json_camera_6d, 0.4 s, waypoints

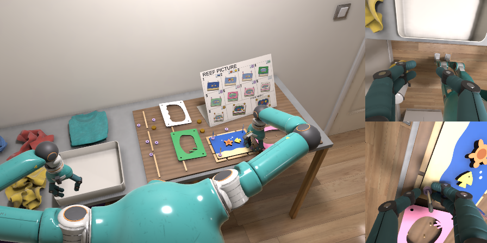R 341 124 1460, -1 69 73, -61 -58 54, 20, tips 0 -19 146, 12 18 147, -12 18 147. L -443 266 1157, 4 71 71, 96 -21 16, 38, tips 0 28 145, 12 -27 147, -12 -27 147. Base. Camera 1174, -4 -71 -71
{"right": {"position": [0.341, 0.124, 1.460], "rotation": [-0.791, 0.440, -0.425, -0.612, -0.578, 0.541], "gripper": 0.020, "thumb": [0.000, -0.019, 0.146], "index": [0.012, 0.018, 0.147], "middle": [-0.012, 0.018, 0.147]}, "left": {"position": [-0.443, 0.266, 1.157], "rotation": [-0.261, -0.676, 0.689, 0.965, -0.211, 0.158], "gripper": 0.038, "thumb": [0.000, 0.028, 0.145], "index": [0.012, -0.027, 0.147], "middle": [-0.012, -0.027, 0.147]}, "base": [0.000, 0.000, 0.000]}

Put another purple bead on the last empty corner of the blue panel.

{"right": {"position": [0.336, 0.080, 1.419], "rotation": [-0.797, 0.435, -0.419, -0.604, -0.583, 0.544], "gripper": 0.039, "thumb": [0.000, -0.029, 0.146], "index": [0.012, 0.028, 0.147], "middle": [-0.012, 0.027, 0.147]}, "left": {"position": [-0.443, 0.266, 1.157], "rotation": [-0.261, -0.676, 0.689, 0.965, -0.211, 0.158], "gripper": 0.038, "thumb": [0.000, 0.028, 0.145], "index": [0.012, -0.027, 0.146], "middle": [-0.012, -0.027, 0.146]}, "base": [0.000, 0.000, 0.000]}
